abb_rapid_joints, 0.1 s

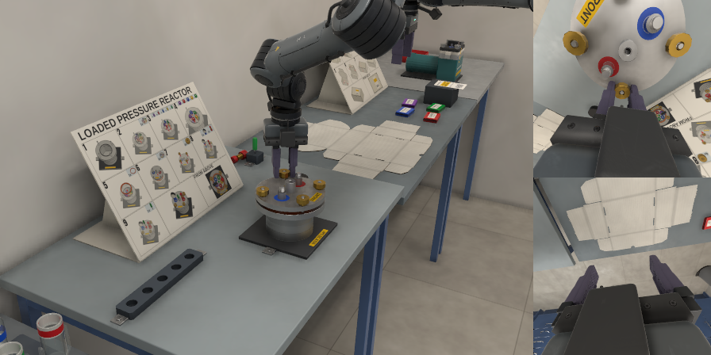R joints -40 12 -7 138 31 -98 -18, 200 -269 1099, 0 0 -100, 0 -100 0, 94. L joints 1 49 -36 96 -60 -45 -138, 292 322 945, 0 0 -100, 83 56 0, 26. Torso joints 727. Base. Camera -232 1426 1510, 41 -80 -43, -89 -46 1
T_ROB_R: MoveAbsJ [-40.1,11.7,-7.4,138.1,31.5,-97.9,-18.1], vmax, fine, tool0;
T_ROB_R: g_MoveTo 94.0;
T_ROB_L: MoveAbsJ [0.6,48.5,-36.1,96.5,-59.6,-45.2,-138.2], vmax, fine, tool0;
T_ROB_L: g_MoveTo 26.3;
Set_torso [726.8];
Set_base [0.0,0.0,0.0];

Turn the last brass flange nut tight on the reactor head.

T_ROB_R: MoveAbsJ [-40.1,11.7,-7.3,138.0,31.5,-97.9,-18.1], vmax, fine, tool0;
T_ROB_L: MoveAbsJ [3.9,50.4,-41.6,96.5,-58.3,-43.7,-159.0], vmax, fine, tool0;
T_ROB_L: g_MoveTo 41.3;
